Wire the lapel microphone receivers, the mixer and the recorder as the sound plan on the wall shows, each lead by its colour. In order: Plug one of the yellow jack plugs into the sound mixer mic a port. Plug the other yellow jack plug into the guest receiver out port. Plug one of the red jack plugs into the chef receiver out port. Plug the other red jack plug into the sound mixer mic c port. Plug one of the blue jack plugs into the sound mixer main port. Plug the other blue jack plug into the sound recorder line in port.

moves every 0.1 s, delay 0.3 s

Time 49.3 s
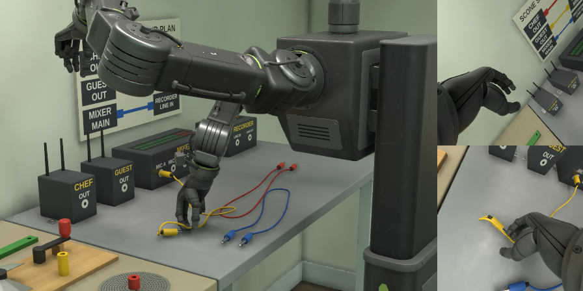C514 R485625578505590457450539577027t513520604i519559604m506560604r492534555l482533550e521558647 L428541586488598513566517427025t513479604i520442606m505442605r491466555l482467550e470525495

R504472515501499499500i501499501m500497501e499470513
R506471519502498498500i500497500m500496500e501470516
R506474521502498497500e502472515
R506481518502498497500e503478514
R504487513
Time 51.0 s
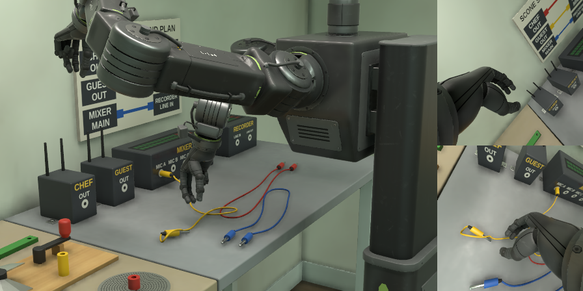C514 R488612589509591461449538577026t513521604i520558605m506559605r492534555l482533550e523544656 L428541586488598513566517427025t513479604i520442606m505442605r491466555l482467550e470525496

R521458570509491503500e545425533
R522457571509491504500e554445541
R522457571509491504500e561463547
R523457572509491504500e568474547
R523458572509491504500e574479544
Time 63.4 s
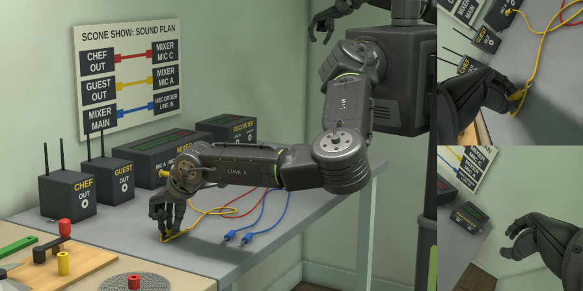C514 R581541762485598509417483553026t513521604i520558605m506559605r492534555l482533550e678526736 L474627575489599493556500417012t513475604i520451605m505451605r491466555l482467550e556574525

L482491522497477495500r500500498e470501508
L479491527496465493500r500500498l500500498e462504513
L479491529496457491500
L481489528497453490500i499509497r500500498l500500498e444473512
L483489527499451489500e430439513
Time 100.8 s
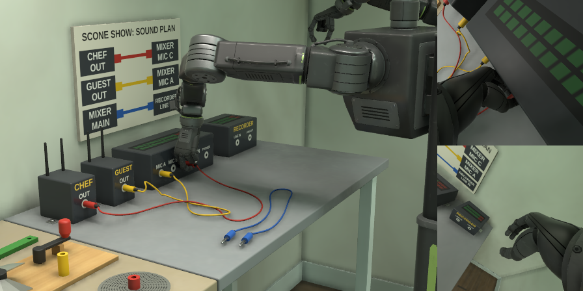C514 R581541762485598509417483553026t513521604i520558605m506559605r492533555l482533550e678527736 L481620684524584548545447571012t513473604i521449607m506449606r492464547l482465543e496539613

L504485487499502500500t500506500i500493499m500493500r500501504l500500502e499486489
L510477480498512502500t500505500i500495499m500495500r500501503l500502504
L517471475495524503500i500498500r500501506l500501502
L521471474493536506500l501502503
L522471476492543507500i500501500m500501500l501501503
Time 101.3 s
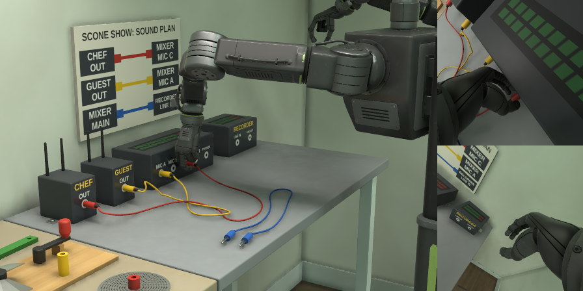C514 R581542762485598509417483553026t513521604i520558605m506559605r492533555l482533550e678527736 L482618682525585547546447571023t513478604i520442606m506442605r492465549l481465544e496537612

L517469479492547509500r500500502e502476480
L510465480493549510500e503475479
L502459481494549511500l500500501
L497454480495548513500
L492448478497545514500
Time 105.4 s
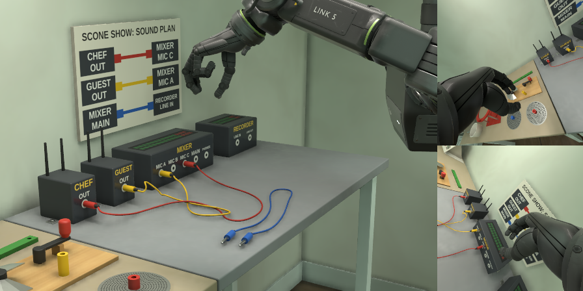C514 R513541682483598499402483492026t513521604i520558605m506559605r492533555l482533550e607527722 L498542524483598505595518475025t513480604i520442605m506442605r492466555l482468550e581526472

hold
hold
hold
hold
hold
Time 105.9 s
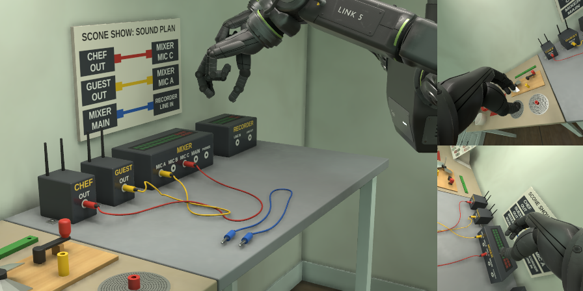C514 R510542676483598498402483487026t513521604i520558605m506559605r492533555l482533550e601527718 L502542517483598504596518479025t513480604i520442605m506442605r492466555l482468550e590526467

hold
hold
R501504493500501500500
R501510484500502499500
R501521467500504499500
R501531453500506498500
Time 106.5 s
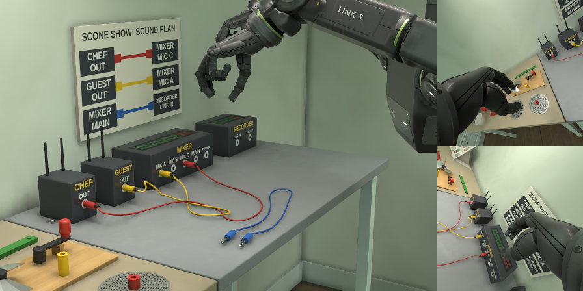C514 R510541676483598498402483487026t513521604i520558605m506559605r492533555l482533550e601527718 L502542517483598504596518479025t513480604i520442605m506442605r492466555l482468550e590526467

R501538441500507498500
R501543434499508497500e459476478
R501545431499508497500
R502545431499508497500
R502545431499509497500
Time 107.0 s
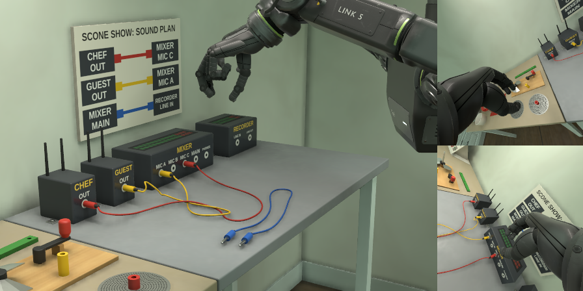C514 R510552661485599499401485494025t513521604i520558605m506559605r492533555l482533550e595523716 L503542517483598504596518479025t513480604i520442605m506442605r492466555l482468550e590526467

R502546431498509497500e437486448
R502546430498509498500e436492440
R502546430498508498500e441489430
R502546430498508498500e445494424
R502545431498508497500e453493416
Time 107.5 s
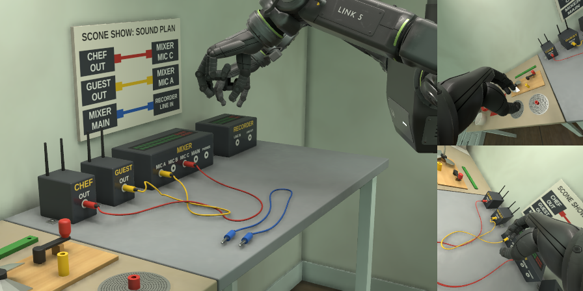C514 R509570634490599500401490506025t513521604i520558605m506559605r492533555l482533550e573515702 L502542517483598504596518479025t513480604i520442605m506442605r492466555l482468550e590526467

R502545431498509497500e458503414
R501545432498509498500e465510413
R501546432498509498500e471521416
R501546433498509498500
R501547435498509498500
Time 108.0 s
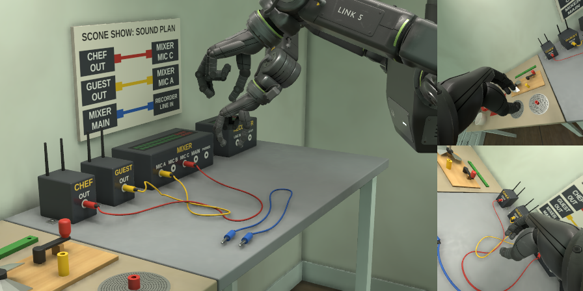C514 R509588606494600499402494518025t513521604i520558605m506559605r492533555l482533550e551512673 L502542517483598504596518479025t513480604i520442605m506442605r492466555l482468550e590526467

R502548439498509498500e486556438
R501547453498508498500e489566458
R501545468498507498500e493565474
R501537484498506498500e496554488
R501527495e499537495
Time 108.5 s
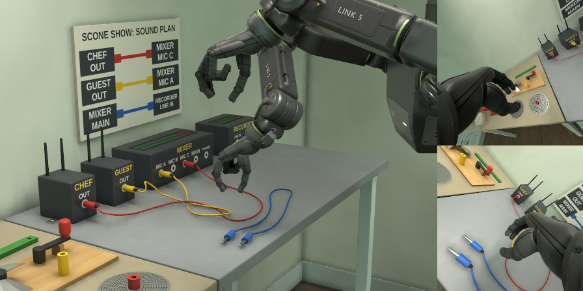C514 R508607580497600499405498530025t513521604i520558605m506559605r492533555l482533550e541524642 L502542517483598504596518479025t513480604i520442605m506442605r492466555l482468550e590526467

R500516500499503500500e500522500
hold
hold
hold
hold
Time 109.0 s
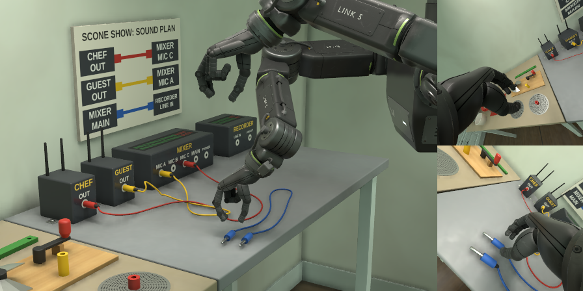C514 R508619574499600497407500536025t513521604i520558605m506559605r492533555l482533550e539543636 L502542517483598504596518479025t513480604i520442605m506442605r492466555l482468550e590526467

hold
hold
hold
R501499502
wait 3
R500503502500501500500
R499507502
R498513502500502500500
R498517501500502500500e501519496
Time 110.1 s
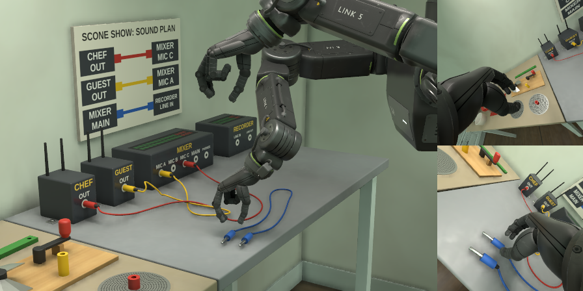C514 R508620574499600497407500537025t513521604i520558605m506559605r492533555l482533550e539544636 L502542517483598504596518479025t513480604i520442605m506442605r492466555l482468550e590526467

R499518501e502521499
R500517501
R501513501
R501509501
R501505501
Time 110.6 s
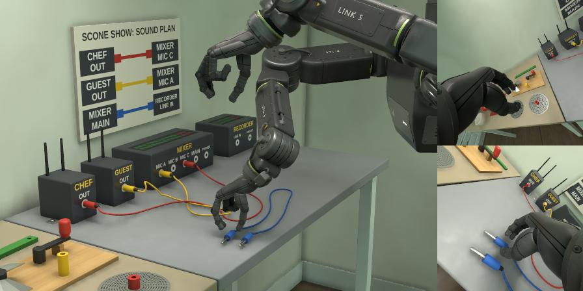C514 R507625574499600497408500538025t513521604i520558605m506559605r492533555l482533550e539549635 L503543517483598504596518479025t513480604i520442605m506442605r492466555l482468550e590526467

hold
hold
hold
Rt500504500i500496500m500496500
R501499501
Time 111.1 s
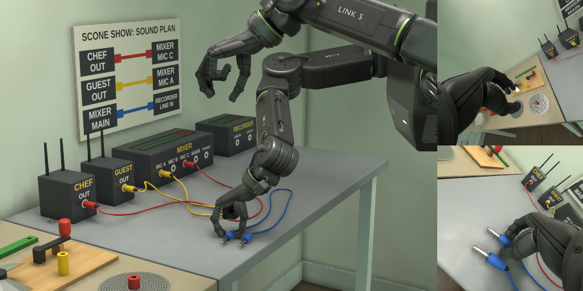C514 R507628575499600497408500539025t513521604i520558605m506559605r492533555l482533550e540552635 L503542517483598504596518479025t513480604i520442605m506442605r492466555l482468550e590526467

Rt500505500i500495500m500496500
Rt500505500i500495500m500496500
Rt500505500i500495500m500496500
Rt500505500i500495500m500496500
Rt500501500i500499500m500496500
Rt500502499i500499499m499500500
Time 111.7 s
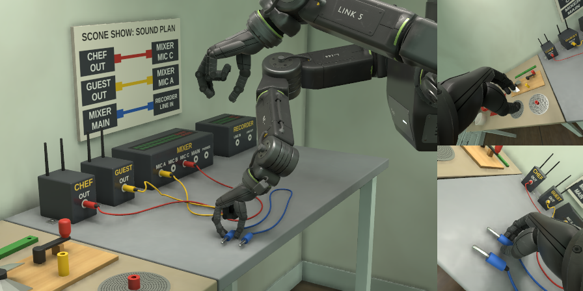C514 R507628575499600497408500539015t513525605i520552605m506553605r492533555l482533550e540552635 L502542517483598504596518479025t513480604i520442605m506442605r492466555l482468550e590526467

Rt500508498i499496499m499498499l500500499
Rt501514496i499493498m499496498r500500498l500500498
Rt502517494i499492497m500493497
Rt502515495i499492497r500500497l501500498
R501495501t502515495i499491497l501500498
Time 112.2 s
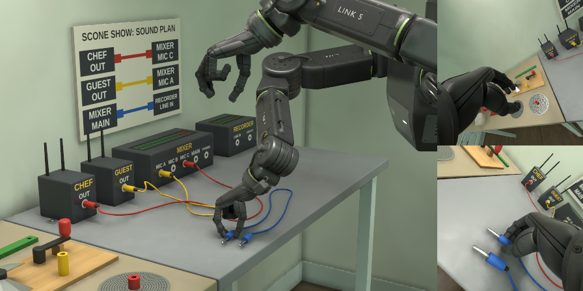C514 R507628575499600497408500539012t513527605i520551606m505551605r492533555l482533550e540552635 L502542517483598504596518479025t513480604i520442605m506442605r492466555l482468550e590526467

R501486502500501500500m499492497r500500498e498489500
R500474511499506499500i498491497r500500498l500500498e497472507
R499462528497515496500e496456515 Le500501500
R498459548496524493500m500493497r500500498l500500498e498445526
R498465565494531491500e502439534
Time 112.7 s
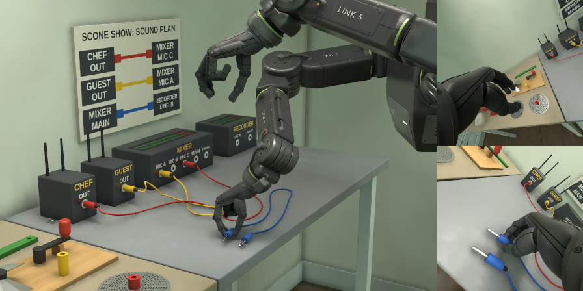C514 R507626575499600497408500539010t513528604i521550605m505551605r492533552l483533547e540551635 L502542517483598504596518479025t513480604i520442605m506442605r492466555l482468550e590526467

R497474577493535491500r500501498l500501498e506443540
R496483583492537491500e508458549
R496490587491537491500e511468554
R497495588491537492500e514478559
R498498589490537493500t501515495r499501499l500501499e517487563
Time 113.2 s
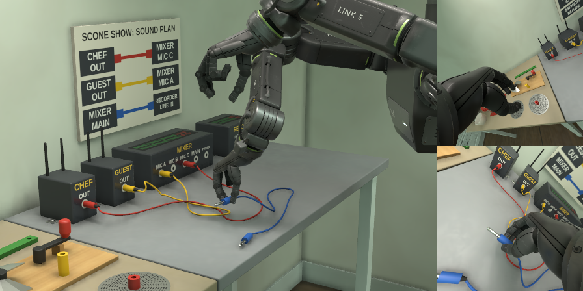C514 R506614595505599489427511567010t513528605i520550605m506551605r492534549l482534544e539532646 L503542517483598504596518479025t513480604i520442605m506442605r492466555l482468550e590526467

R498499589490537495500e521499569
R498499589489537496500
R499500589489536497500
R499501588489536498500
R500502588489536499500r500501499e537510558
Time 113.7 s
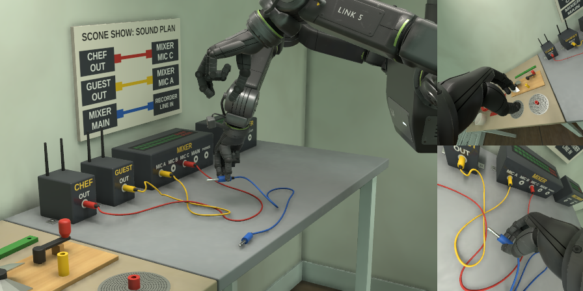C514 R505612628504596473469527591010t513528605i520550605m506551605r491535548l482535543e545523669 L502542517483598504596518479025t513480604i520442605m506442605r492466555l482468550e590526467

R500504586489536501500e538512552
R500507584489536502500e538518547
R500511576490534503500e535523540
R501515566491530503500e530526532
R501515551493524503500e523525523
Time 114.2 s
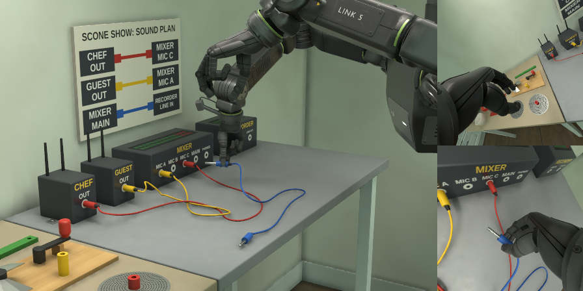C514 R504612662488591459515542589010t513528605i520550605m506551605r491536547l482535543e559527695 L503542517483598504596518479025t513480604i520442605m506442605r492466555l482468550e590526467

R501513536496518503500e516519515
R501508522498512502500e509512508
R501504511e505506504
R501501505
hold
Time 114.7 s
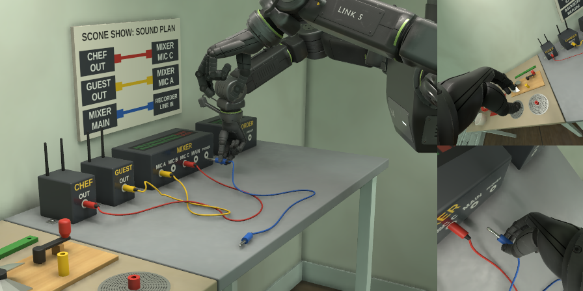C514 R504618684470585457542552574010t513528605i520550605m506551605r491536547l482535543e571536707 L503542517483598504596518479025t513480604i520442605m506442605r492466555l482468550e590526467

hold
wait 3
R501499498
hold
hold
hold
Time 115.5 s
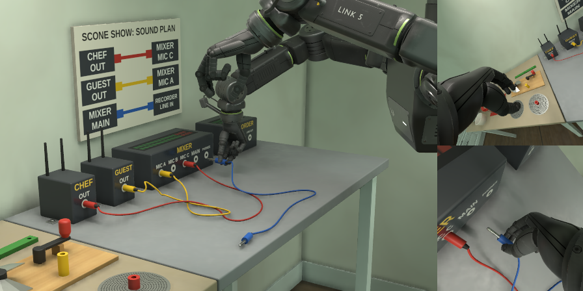C514 R504618686468585458545553572010t513528605i520550605m506551605r491536547l482535543e573537708 L502542517483598504596518479025t513480604i520442605m506442605r492466555l482468550e590526467

hold
R500501505
R498503509
R491506513500501500500
R485507514
R481505514
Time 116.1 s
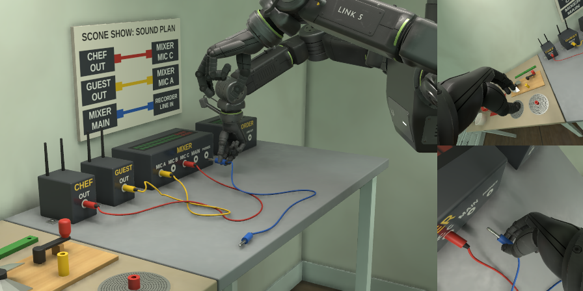C514 R504619686468585458545553572010t513528605i520550605m506551605r491536547l482535543e572537708 L503542517483598504596518479025t513480604i520442605m506442605r492466555l482468550e590526467

R482503512
R486500509
R491500507
R494499505
R495499504
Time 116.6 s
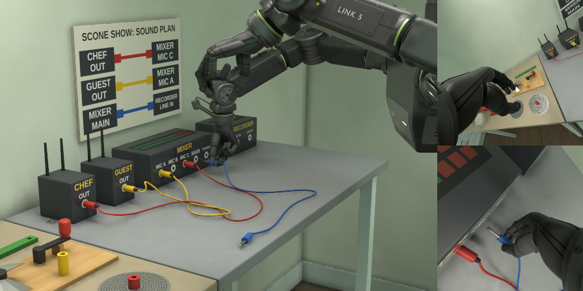C514 R497621692468585458546553572010t513528605i520550605m506551605r491536547l482535543e569539706 L502542517483598504596518479025t513480604i520442605m506442605r492466555l482468550e590526467

R496499503
R497499502
hold
hold
hold
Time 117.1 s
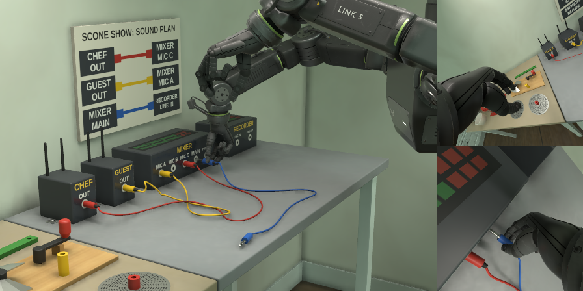C514 R495621693467585458546553572010t513528605i520550605m506551605r491536547l482535543e567540704 L503542517483598504596518479025t513480604i520442605m506442605r492466555l482468550e590526467

R499499501t501519493i498489496m499491495
R498499502t503530485i497483493m499485492r500500501l500500501
R495498503t505538478i497479490m498481489
R493497504t506538477i497479490
R492497504r500501499
R491498506l500500499
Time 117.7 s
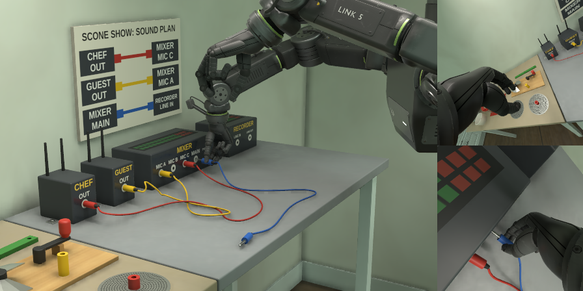C514 R494621694467585458546553572009t512528604i519550605m507550605r492536547l482535543e566541704 L503542517483598504596518479025t513480604i520442605m506442605r492466555l482468550e590526467

R489499507m497481489
R489499507
R489499507
R488499507
R489499507
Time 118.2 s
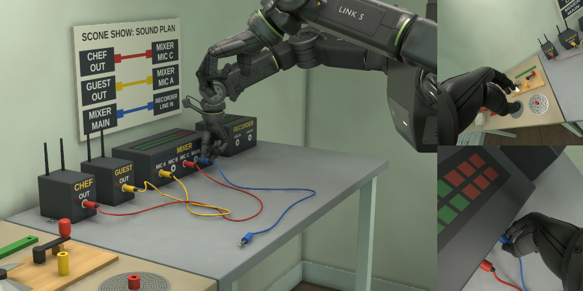C514 R491620696468585458546553572008t512529604i520550605m506550605r492536547l481535543e564542702 L503542517483598504596518479025t513480604i520442605m506442605r492466555l482468550e590526467

R491499505
hold
hold
R498499502t509537478i496478489m500480488
R501500501
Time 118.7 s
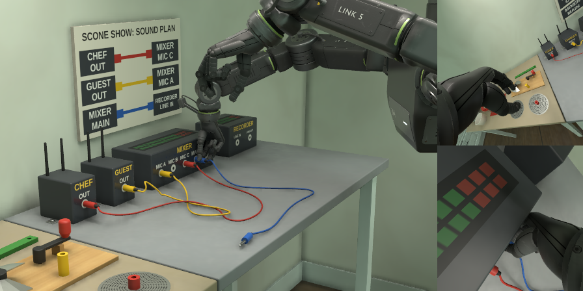C514 R488620697468585458546553572008t510529604i520550605m504550605r492537547l481535542e562543700 L503542517483598504596518479025t513480604i520442605m506442605r492466555l482468550e590526467

R503500500
R505500499
R504500499500499501500
hold
hold
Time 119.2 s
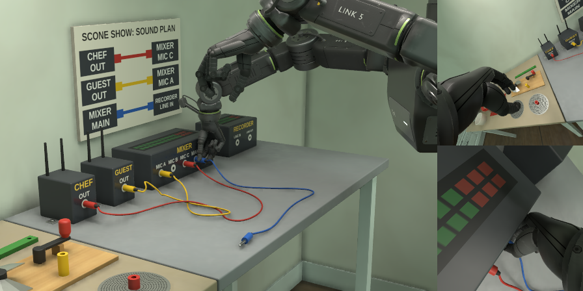C514 R489620697467585458546553572008t512529604i520550605m505550605r492537547l481535542e562543700 L503542517483598504596518479025t513480604i520442605m506442605r492466555l482468550e590526467

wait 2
Rt503521491i497488495m499490495
Rt499500500i500499500m500499500
Rt500499500i500501500m500501500
R501499500t500499500i500502500m500502500
R501499500t500499500i500502500m500502500
R502498500t500499500i500503500m500503500
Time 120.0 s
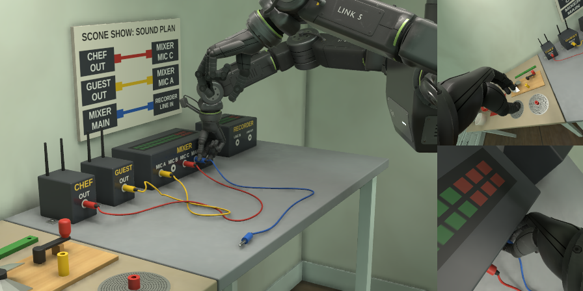C514 R489620697467585458545553572010t513528604i521550606m505550605r492537547l481535542e563542701 L502542517483598504596518479025t513480604i520442605m506442605r492466555l482468550e590526467

R507493502t500493500i500506500m500507500r500499503l500499503
R515485503500499500500m500506500e511488510
R528475497501490499500t500496500i499503500m500503501r500498506l501498505
R538468488503479498500r500500503l501500503
R540471471506468497500r500501503l500500503
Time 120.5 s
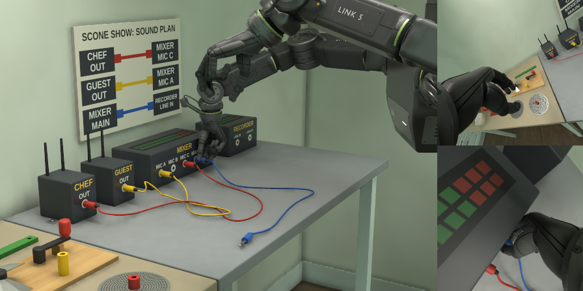C514 R490620697467585458545553572018t513524605i521555606m505555605r492536547l481535543e564542702 L502542517483598504596518479025t513480604i520442605m506442605r492466555l482468550e590526467

R535477454507461497500r500500502l500500501
R527486438508458498500l500500501e499485497
R520492428509458499500l500500501
R515496420509461499500r500499501
R513498416509464500500
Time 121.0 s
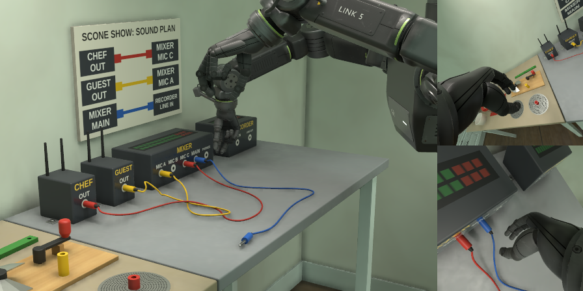C514 R502610690481587455524548584025t513520605i520558606m505558606r492536553l482534548e574535709 L503542517483598504596518479025t513480604i520442605m506442605r492466555l482468550e590526467

R512499413509467501500l501500501e461489462
R512500412508469502500r500500501l501499501e459489455
R512500411508470503500e458485446
R512500412508470504500e459482437
R512500412508470505500e462483431
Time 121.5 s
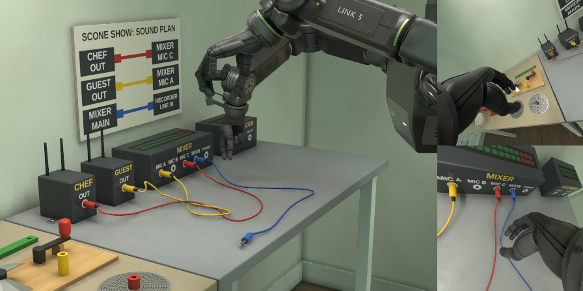C514 R508609660504593463478536591025t513520605i520558606m505558606r492534555l482533549e565530701 L502542517483598504596518479025t513480604i520442605m506442605r492466555l482468550e590526467

R513500412507469505500e467486428
R513500413506470506500e474484423
R513500413506470506500e480487421
R513500413506471507500e485494422
R514500413505472508500e490502424
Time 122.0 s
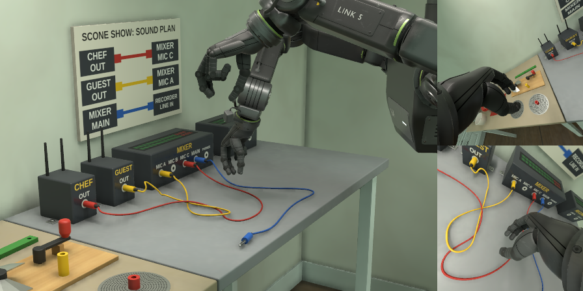C514 R512609626511597478442524578025t513520605i520558606m505558606r492534555l482533550e548524677 L502542517483598504596518479025t513480604i520442605m506442605r492466555l482468550e590526467

R514503414505475508500e492517431
R514507418504480509500e492537441
R511515433503485509500e494547451
R509523451502490508500e497545461
R505525471501494507500e499537474
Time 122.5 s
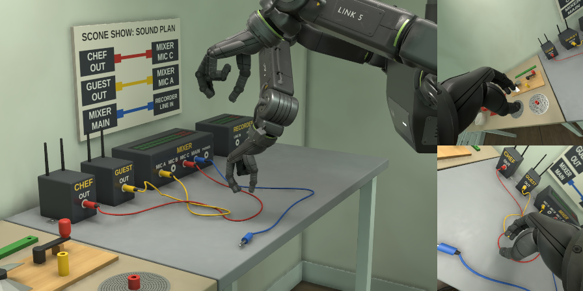C514 R515609592508599491415512551025t513520605i520558606m505558606r492534555l482533550e542522647 L502542517483598504596518479025t513480604i520442605m506442605r492466555l482468550e590526467

R503522486e500526484
R501515496500499503500
hold
hold
hold
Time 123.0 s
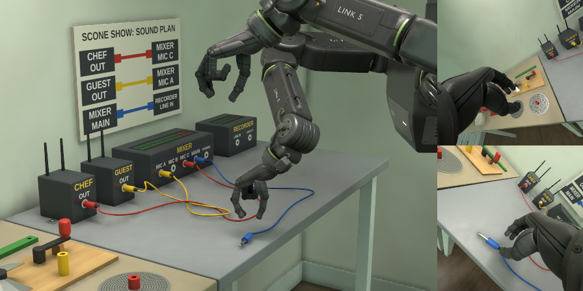C514 R518617572500600497407501538025t513520605i520558606m505558606r492534555l482533550e540537632 L502542517483598504596518479025t513480604i520442605m506442605r492466555l482468550e590526467

hold
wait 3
R502500503
hold
hold
hold
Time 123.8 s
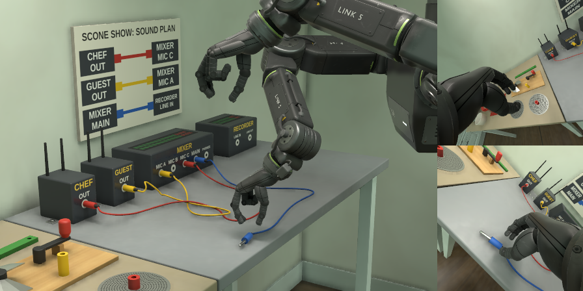C514 R518619572499600496407500538025t513520605i520558606m505558606r492534555l482533550e540539631 L502542517483598504596518479025t513480604i520442605m506442605r492466555l482468550e590526467

hold
R499502499
R498506497500501500500
R497513496
R497517496e501520493 Le500500500
R498518497500501501500e501521496
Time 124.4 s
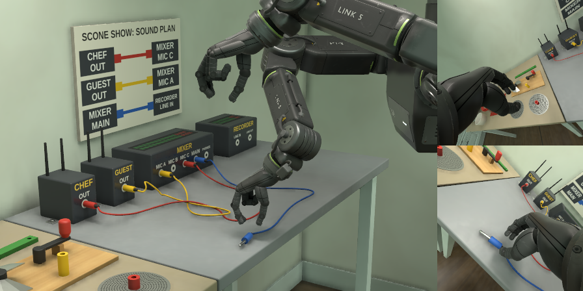C514 R518620572499600496407500538025t513520605i520558606m505558606r492534555l482533550e540539631 L502542517483598504596518479025t513480604i520442605m506442605r492466555l482468550e590526467

R500517499e501520497
R501513500
R501509501
R501505501
hold
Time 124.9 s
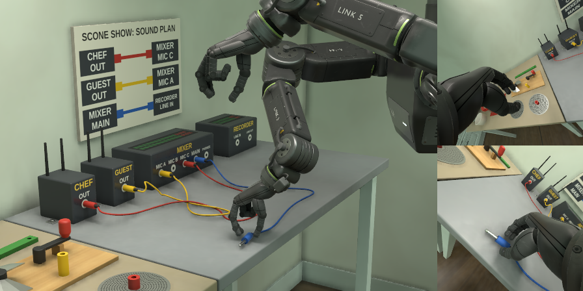C514 R516626571499600497408500539025t513520605i520558606m505558606r492534555l482533550e540545629 L502542517483598504596518479025t513480604i520442605m506442605r492466555l482468550e590526467

hold
Rm500500499
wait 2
Rt500504500i500496500m500498500
Rt500506500i500494500m500496501
R501499501i500493500
Rt500506500i500493500m500495500
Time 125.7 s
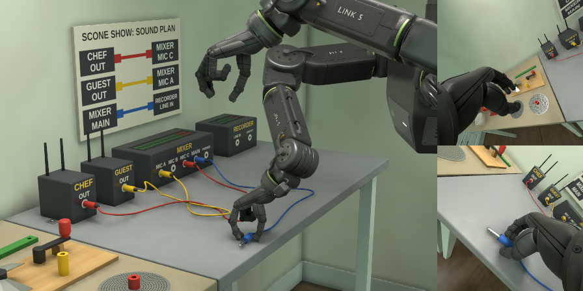C514 R516628571498600497408500539025t513520605i520558606m505558605r492534555l482533550e540547629 L502542517483598504596518479025t513480604i520442605m506442605r492466555l482468550e590526467

Rt500505500i500493500m500494500
Rt500501500i500498500m500494500
Rt500500499i500499499m500497500
Rt500509498i499494498m500498499
Rt501516495i498491497m500497497r500500498l500500498
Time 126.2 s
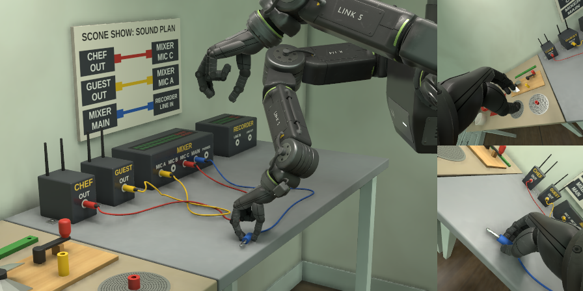C514 R516628571498600497408500539013t513526605i520550606m505552606r492534555l482533550e540547629 L502542517483598504596518479025t513480604i520442605m506442605r492466555l482468550e590526467

Rt502520494i498490497m500494497
R501498501t502518494m500493497r500500497l501500498
R501490501l501500498
R501480505500500499500t502516494i498490496r500500498e498483505
R502468520498501495500m499493496r500500498l500500498
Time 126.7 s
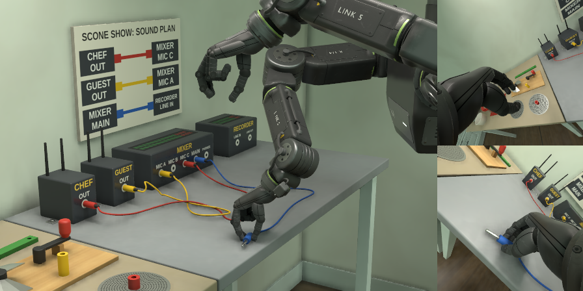C514 R516628571498600497408500539010t512527605i520549606m505551605r492534554l482533549e540547629 L502542517483598504596518479025t513480604i520442605m506442605r492466555l482468550e590526467

R503460539496502490500e495460546
R505462560493505485500t503517495r500500498l500500498e498452564
R506469575492508483500e504456578
R508480584491511483500i498491497r500500498l500501498e511461581
R509488588492514484500e518471583
